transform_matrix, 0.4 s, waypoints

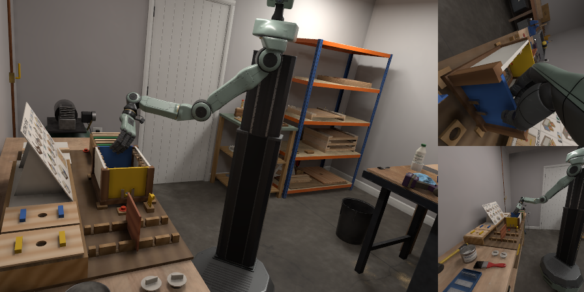R 436 -570 160, 42 -35 -84, 61 79 -2, 21, tips 19 36 148, 27 76 150, 5 76 150, -16 76 146. Base. Camera 1653 257 679, -92 -25 -29, -31 94 15
matrix: -0.670 0.611 0.423 0.436 0.499 0.792 -0.352 -0.570 -0.550 -0.025 -0.835 0.160; gripper: 0.021; thumb: 0.019 0.036 0.148; index: 0.027 0.076 0.150; middle: 0.005 0.076 0.150; ring: -0.016 0.076 0.146
base: 0.000 0.000 0.000

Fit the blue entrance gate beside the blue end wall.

matrix: -0.670 0.611 0.423 0.436 0.499 0.792 -0.352 -0.570 -0.550 -0.025 -0.835 0.192; thumb: 0.020 0.035 0.148; index: 0.027 0.077 0.149; middle: 0.005 0.075 0.150
